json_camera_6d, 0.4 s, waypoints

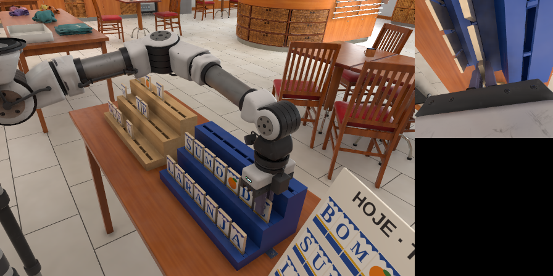R 126 157 646, -2 85 53, 82 -29 49, 7. Base. Camera 592, 2 -85 -52
{"arm": {"position": [0.126, 0.157, 0.646], "rotation": [-0.567, -0.445, 0.693, 0.823, -0.285, 0.491], "gripper": 0.007}, "base": [0.000, 0.000, 0.000]}

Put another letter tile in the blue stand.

{"arm": {"position": [0.126, 0.157, 0.646], "rotation": [-0.567, -0.444, 0.693, 0.823, -0.285, 0.491], "gripper": 0.025}, "base": [0.000, 0.000, 0.000]}
